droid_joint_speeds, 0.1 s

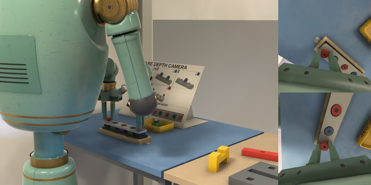R joints 9 13 -23 107 143 136 -121, 354 -184 66, 0 -1 -100, 99 11 0, 24. L joints 39 -2 -52 70 65 -116 93, 433 -5 68, -1 0 -100, 8 -100 0, 24. Torso joints 423. Base. Camera -1105 -790 496, 91 38 -18, 38 -92 -1

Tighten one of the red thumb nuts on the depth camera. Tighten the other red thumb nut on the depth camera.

[-0.17, -0.50, 0.42, 0.01, -0.70, 0.16, 1.38, 1.00, 0.16, 0.11, -0.28, -0.02, 0.24, 0.14, -2.00, 1.00, 0.000, 0.000, 0.000, 0.00]
